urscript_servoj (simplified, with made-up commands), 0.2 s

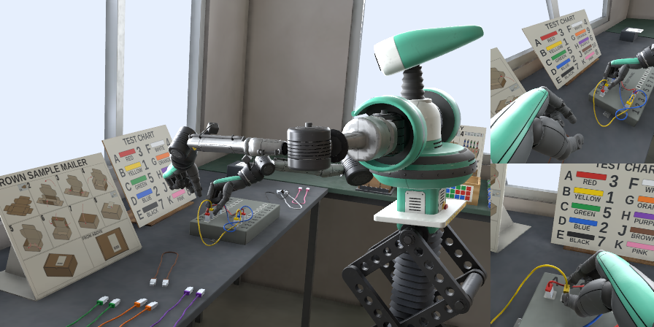R joints 51 7 -57 74 24 -47 63, 594 132 73, 5 53 -85, 99 5 9, 0, tips 16 36 125, 19 58 127, 7 45 63, -10 43 57, -21 42 51. L joints 91 81 -91 84 133 -59 -23, 499 375 201, -17 -48 -86, -93 37 -2, 9, tips 15 -29 124, 15 -64 125, 7 -44 74, -10 -41 66, -21 -39 59. Torso joints 262. Base. Camera -427 1721 635, 49 -85 -21, -86 -51 6
right: servoj([0.8920, 0.1173, -0.9913, 1.2934, 0.4122, -0.8233, 1.0965])
right: rq_move(255)
right: set_thumb([0.016, 0.036, 0.125])
right: set_index([0.019, 0.058, 0.127])
right: set_middle([0.007, 0.045, 0.063])
right: set_ring([-0.010, 0.043, 0.057])
right: set_little([-0.021, 0.042, 0.051])
left: servoj([1.5860, 1.4165, -1.5840, 1.4648, 2.3145, -1.0289, -0.4060])
left: rq_move(230)
left: set_thumb([0.015, -0.029, 0.124])
left: set_index([0.015, -0.064, 0.125])
left: set_middle([0.007, -0.044, 0.074])
left: set_ring([-0.010, -0.041, 0.066])
left: set_little([-0.021, -0.039, 0.059])
set_torso([0.262])
set_base([0.000, 0.000, 0.0000])

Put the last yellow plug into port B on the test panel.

right: servoj([0.8870, 0.1125, -0.9935, 1.2785, 0.4133, -0.8106, 1.0944])
right: set_thumb([0.019, 0.069, 0.110])
right: set_index([0.022, 0.025, 0.109])
right: set_ring([-0.011, 0.043, 0.056])
left: servoj([1.5860, 1.4129, -1.5838, 1.4591, 2.3155, -1.0303, -0.4072])
left: set_thumb([0.015, -0.030, 0.124])
left: set_ring([-0.010, -0.041, 0.065])
set_base([0.000, 0.000, 0.0004])
